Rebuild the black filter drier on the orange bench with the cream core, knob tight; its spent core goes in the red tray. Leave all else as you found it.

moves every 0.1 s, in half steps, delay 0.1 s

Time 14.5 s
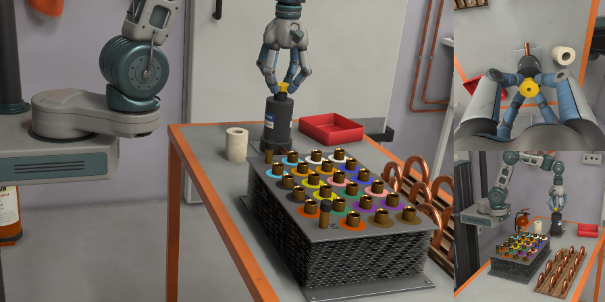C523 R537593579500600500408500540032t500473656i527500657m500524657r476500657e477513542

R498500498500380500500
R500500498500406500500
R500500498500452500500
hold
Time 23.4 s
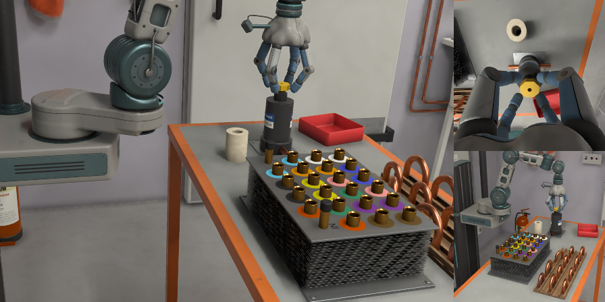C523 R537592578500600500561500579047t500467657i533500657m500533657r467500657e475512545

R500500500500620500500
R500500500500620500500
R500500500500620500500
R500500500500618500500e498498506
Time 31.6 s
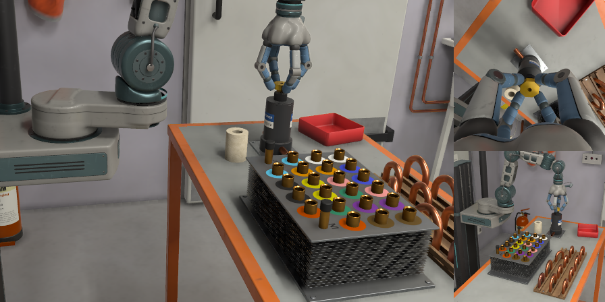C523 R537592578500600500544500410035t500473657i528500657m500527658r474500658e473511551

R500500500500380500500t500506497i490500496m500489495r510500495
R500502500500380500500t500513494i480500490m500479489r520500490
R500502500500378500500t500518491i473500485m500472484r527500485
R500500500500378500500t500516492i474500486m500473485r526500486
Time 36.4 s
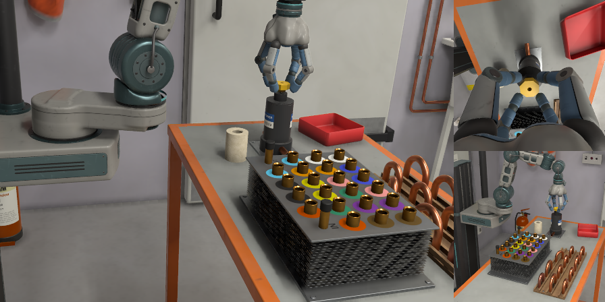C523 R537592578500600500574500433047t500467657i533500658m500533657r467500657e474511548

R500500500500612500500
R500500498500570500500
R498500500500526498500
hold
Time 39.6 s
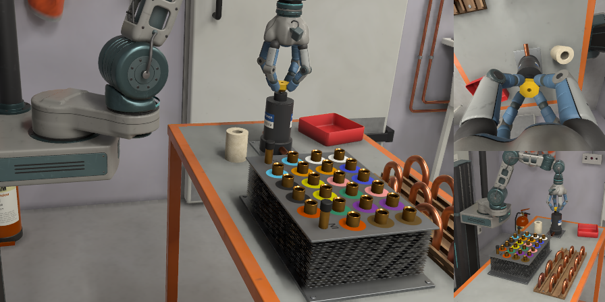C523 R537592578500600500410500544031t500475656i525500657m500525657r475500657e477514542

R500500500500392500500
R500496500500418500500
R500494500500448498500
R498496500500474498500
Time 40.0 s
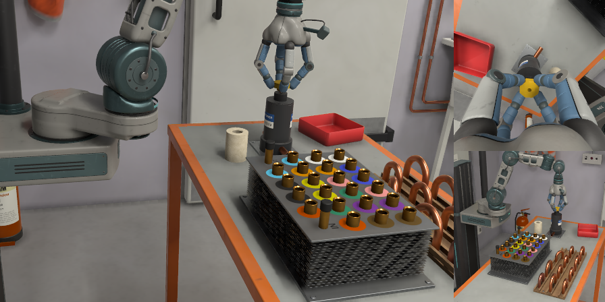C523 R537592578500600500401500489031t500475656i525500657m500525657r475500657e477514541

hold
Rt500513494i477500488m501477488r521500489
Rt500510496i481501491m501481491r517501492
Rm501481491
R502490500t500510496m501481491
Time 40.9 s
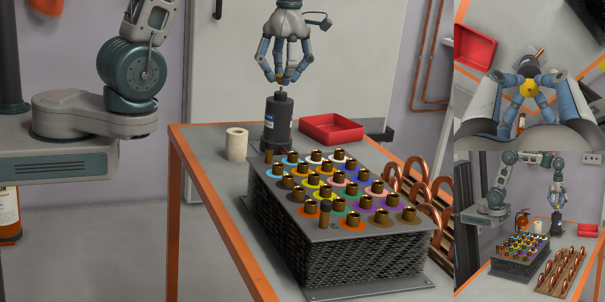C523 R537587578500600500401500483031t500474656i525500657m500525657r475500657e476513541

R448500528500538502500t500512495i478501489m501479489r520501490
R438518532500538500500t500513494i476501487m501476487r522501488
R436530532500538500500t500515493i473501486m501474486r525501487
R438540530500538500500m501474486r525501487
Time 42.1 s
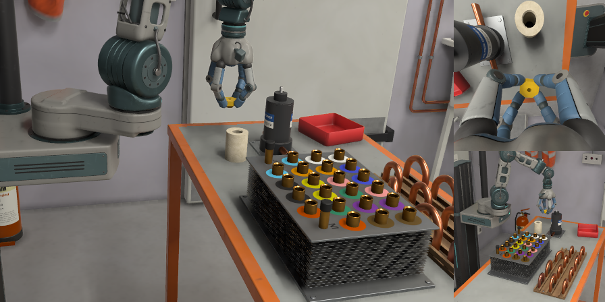C523 R506612594500600499423501563031t500475656i525500657m500525657r475500657e468512545

R488560506502538500500m501474486
R492550504502538500500m501474486
R496538500500538500500m501474486
R498528500500538500500m501474486r525501487
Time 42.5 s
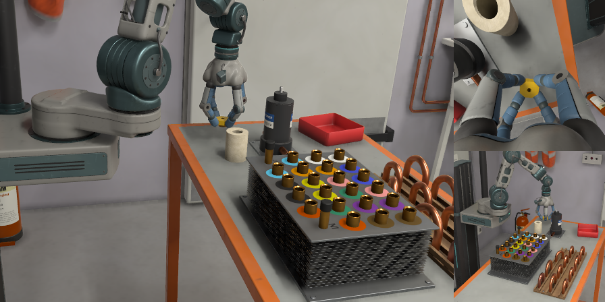C523 R504624595500600500443500582031t500475656i525500657m500525657r475500657e471513551

R500522500500538500500m501474486r525501487
R500512500500530500500m502474486r525501487
R500504500m502474486r525501487
Rt500512495i476501488m502477488r521501489
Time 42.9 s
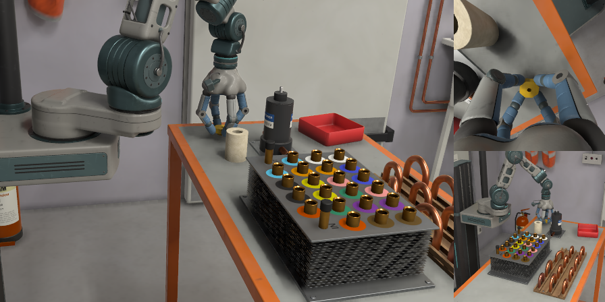C523 R504628595500600500465500593031t500475656i525500657m500525657r475500657e472514553

Rt500509497i481501491m502481491r517501492
Ri481501491m502481491r517501492
R500502500i481501491m502481491r517501492
R500508500t500510496i481501491m502481491r517501492
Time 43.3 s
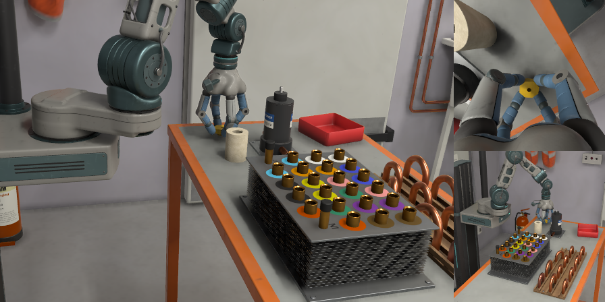C523 R504628595500600500464500593031t500474657i525500657m500525657r475500657e472514553

R500514500i481501491m502481491r517501492
R500514500i481501491m502481491r517501492
R500510500i481501491m502481491r517501492
Ri481501491m502481491r517501492
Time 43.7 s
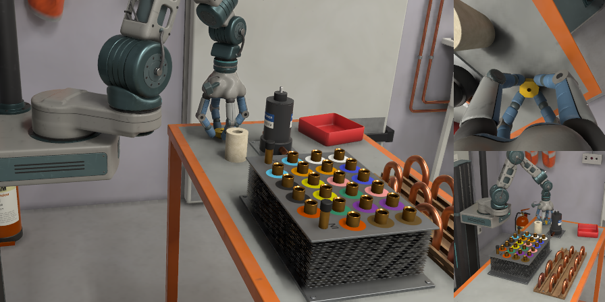C523 R504631595500600499464500593031t500474657i525500657m500525657r475500657e473515554

Ri481501491m502481491r517501492
Ri481501491m502481491r517501492
Ri481501491m502481491r517501492
Ri481501491m502481491r517501492
R500500500500502500500t500505498i490500496m501490496r509500496
R500500500500504500500t500501500i501500500m500500499r501500500
R500500500500504500500t500498500i502500500m500502500r498500500
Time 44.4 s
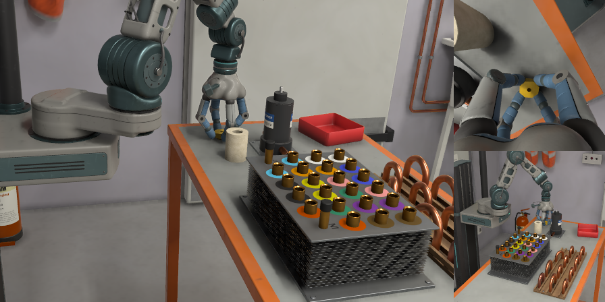C523 R504631595500600500465500594032t500474657i525500657m500525657r474500657e473515554

Rt500496500i504500500m500504500r496500500
Rt500492500i508500500m500508500r492500500
Rt500492500i508500500m500509500r492500500
Rt500495500i506500500m500506500r494500500
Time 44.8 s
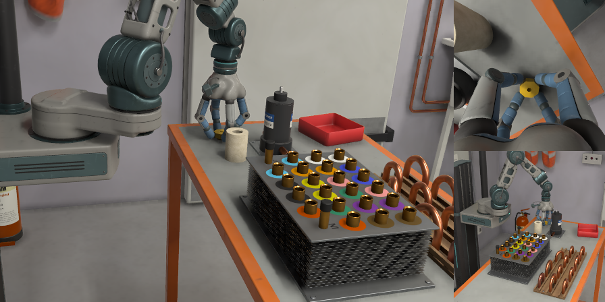C523 R504631595500600500466500594044t500468657i531500658m500531657r469500657e473515554

R500496500t500495500i506500500m500506500r494500500
R500478500t500485500i516500500m500516500r484500500
R500456500t500475500i525500500m500525500r474500500
R504436498t500478500i522500500m500522500
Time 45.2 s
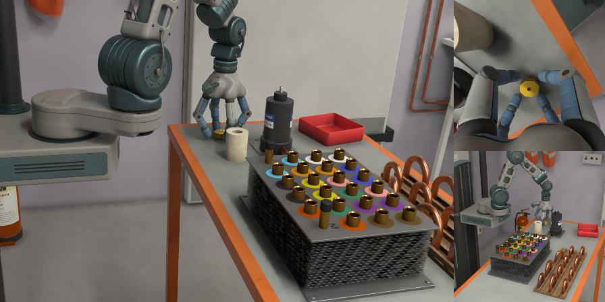C523 R504628595500600500466500594066t500457657i542500658m500542658r458500657e472514552

R510424494t500487500
R524414488r494500500
R536408482
R550410476
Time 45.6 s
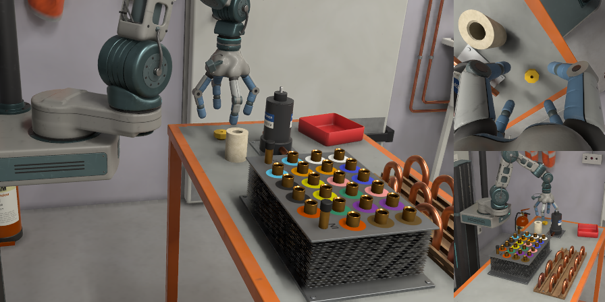C523 R506614594500600500466500594101t500439657i560500658m500560657r440500657e468511546

R560418470
R568428466
R574436462
R576446462500500500500
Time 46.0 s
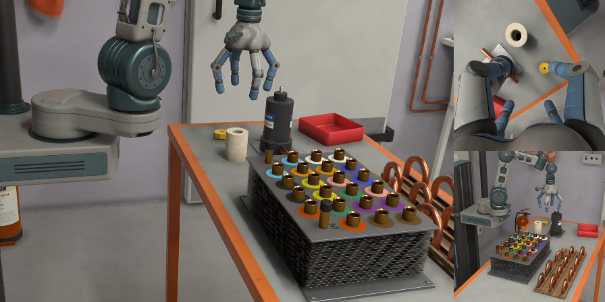C523 R519595587500600500466500594102t500439657i560500658m500560657r439500657e468511541

R574458462
R566478466
R554492474
R534504484
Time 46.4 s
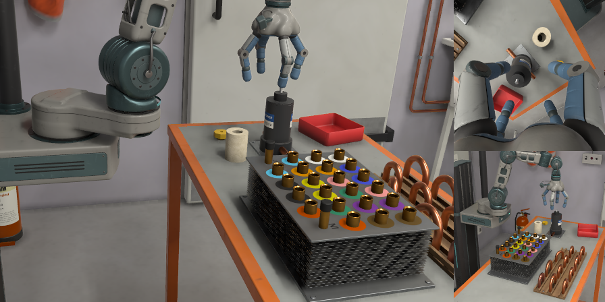C523 R533588580500600500466500594102t500439657i560500658m500560657r439500657e473512541

R516512492
R506510498
R502504500
hold
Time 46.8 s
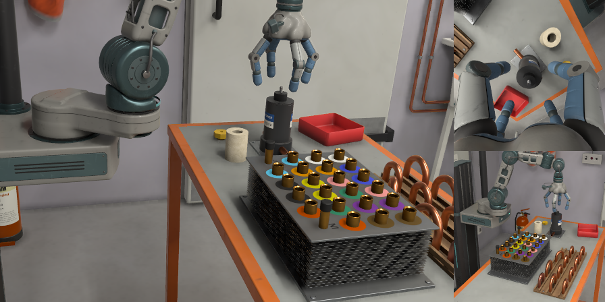C523 R537589578500600500466500594102t500439657i560500658m500560657r439500657e476513542

hold
R500520500t500505500i495500500m500495500r505500500
R500542500
R500560500t500505500m500495500r505500500
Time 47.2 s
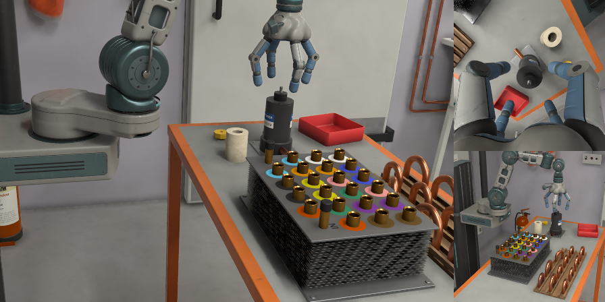C523 R537592578500600500466500594098t500441657i559500658m500559657r441500657e477513542

R500564500t500505500i495500500m500495500r505500500
R500562500t500505500i495500500m500495500r505500500
R500554500t500505500i495500500m500495500r505500500
R500544500t500505500i495500500m500495500r505500500
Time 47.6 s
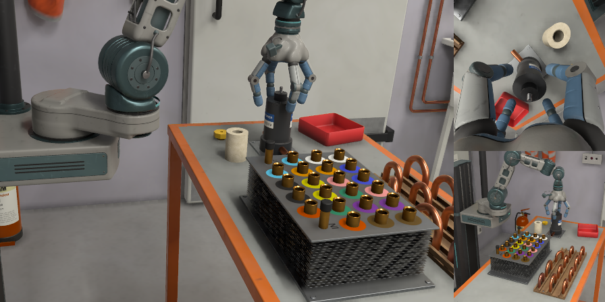C523 R538605578500600500466500594086t500448657i553500658m500553657r446500657e480515544

R498536500t500505500i495500500m500495500r505500500
R500524500t500505500i495500500m500495500r505500500
R500516500t500505500i495500500m500495500r505500500
R500508500t500505500i494500500m500495500r505500500
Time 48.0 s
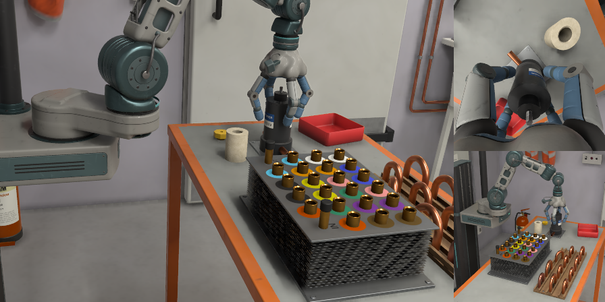C523 R537611578500600500466500594077t500453657i549500658m500548658r451500657e481516544

Rt500505500i494500500m500495500r505500500
Rt500505500i494500500m500495500r505500500
R500500500t500505500i494500500m500495500r505500500
Rt500499500i494500500m500495500r505500500
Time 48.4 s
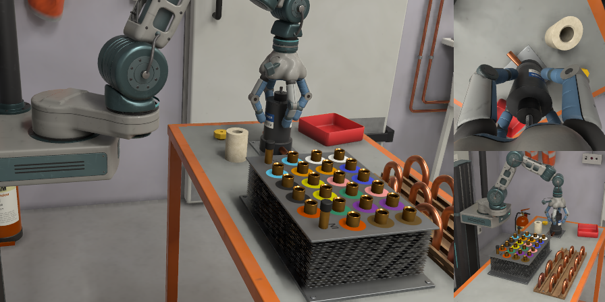C523 R537612578500600500466500594066t500458657i542500658m500543658r456500657e482516545

Rt500499500i499500500m500499500r505500500
Rt500506498i492500497m500492498r507500498
Rt500515495i478500492m500480493r520500493
Rt500523492i466500486m500468487r532500487
Rt500523491i465500484m500466485r534500485
Rt500522492i465500485
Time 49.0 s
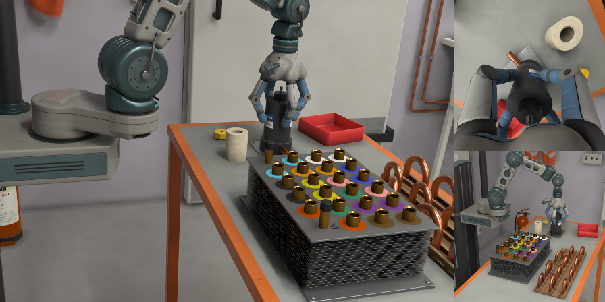C523 R537613578500600500466500594060t500460657i540500657m500540657r460500657e482516545

R500490500
R500474500
R500446500
R500416500
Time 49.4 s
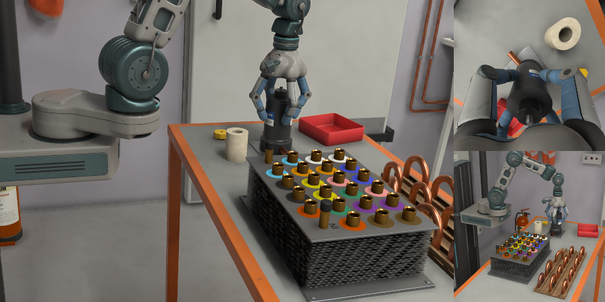C523 R538610578500600500466500594060t500461656i539500657m500540657r460500657e481516544

R500392500
R500384500
R500392500
R498406500
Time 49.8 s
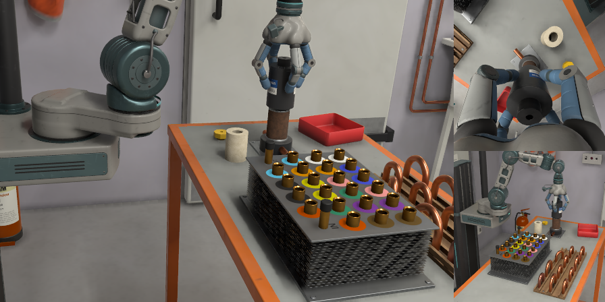C523 R538586578500600500466500594060t500461656i539500657m500540657r460500657e475512542

R500426488500506500500e496500490
R502448466500516500500
R504476438500524500500
R506504420500532500500
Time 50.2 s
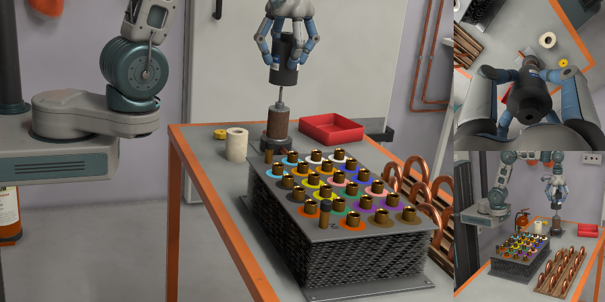C523 R538576572500600500476500597060t500461656i539500657m500540657r460500657e474512538

R506530414500536500500
R506544418500538500500
R506554426500538500500
R504564436500536500500
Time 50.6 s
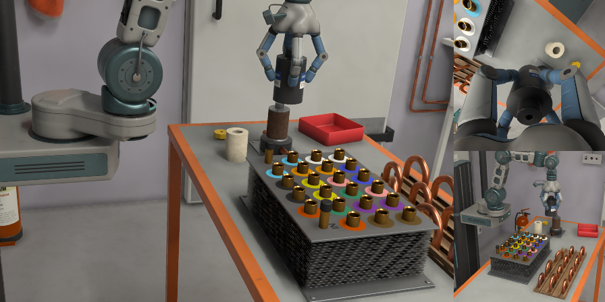C523 R539583556500600500499500600060t500461656i539500657m500540657r460500657e472511533

R502572444500536500500
R502576454500538500500
R502576466500538500500
R500574476498536500500
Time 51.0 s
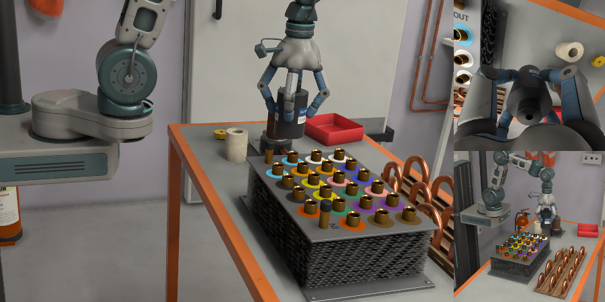C523 R540600545500600501527500596060t500461656i539500657m500540657r460500657e473512528

R500562486498536500500
R500550492500536500500
R500536496500536500500i466501485r533501486
R500522498500538498500i466501485r533501486
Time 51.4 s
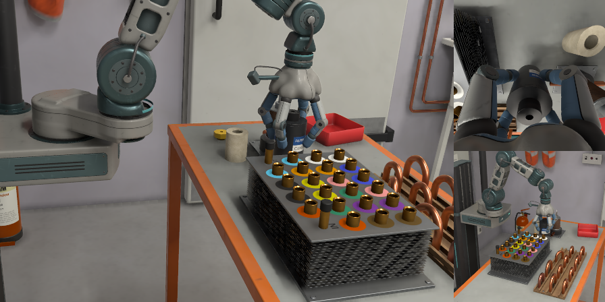C523 R540614542499600500554500584060t500461656i539500657m500540657r460500657e479514529

R498510502500530498500i466501485r533501486
R498500500i466501485r533501486
Ri466501485r533501486
Ri466502485r533502486
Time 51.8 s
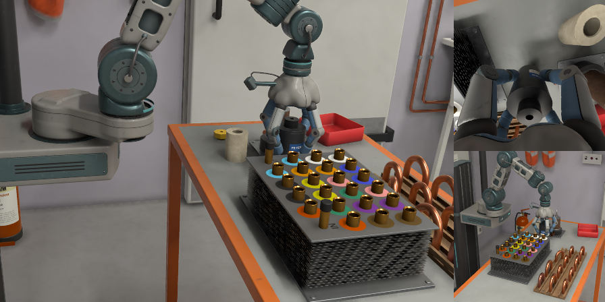C523 R540616542500600500565500576060t500461656i539500657m500540657r460500657e479514529

Ri466502485r533502486
Ri466502485r533502486
Ri466502485r533502486
R500502500i466502485r533502486
R500518500i466502485r533502486
R498526500i466502485r533502486
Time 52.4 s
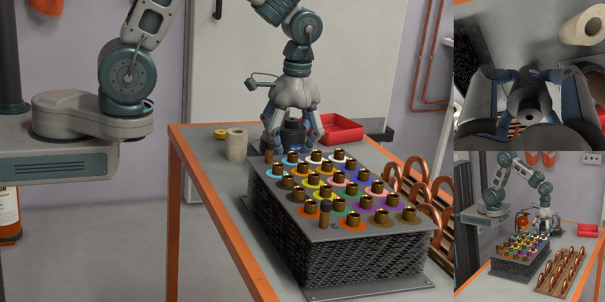C523 R540618542500600500565500576060t500461656i539500657m500540657r460500657e480515530

R498518500i466502485r533502486
R498506500i466502485r533502486
Ri466502485r533502486
Ri466502485r533502486
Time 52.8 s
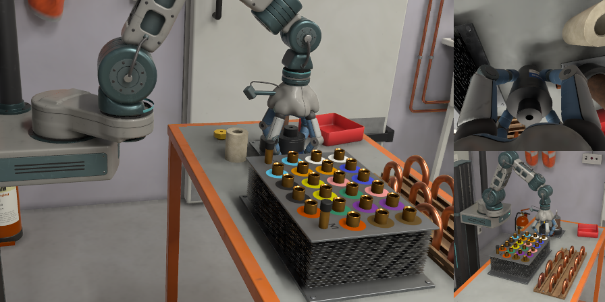C523 R540622542500600500565500576060t500461656i539500657m500540657r460500657e482515530

Ri466502485r533502486
Ri466502485r533502486
R500502500t500516495i474502490m500474490r526502490
R500502500500502500500t500506499i491501498m500491498r509501498
R500500500500504500500t500499500i501500500m500501500r499500500
Rt500497500i503500500m500503500r497500500
Rt500495500i505500500m500505500r495500500
